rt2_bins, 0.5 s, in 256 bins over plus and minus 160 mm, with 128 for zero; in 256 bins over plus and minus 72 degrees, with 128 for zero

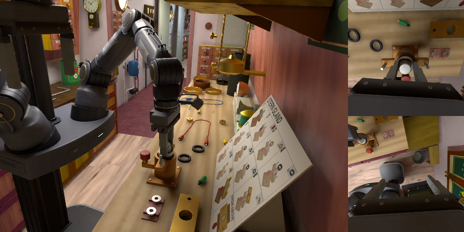R 371 -314 349, 0 0 -100, 0 -100 0, 110. L 527 -76 107, 4 0 -100, 4 -100 0, 37. Base. Camera 750 -629 453, -32 87 -38, 93 36 4

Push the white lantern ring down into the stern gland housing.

0 128 128 128 128 128 128 0 125 129 129 128 132 128 169 128 128 128
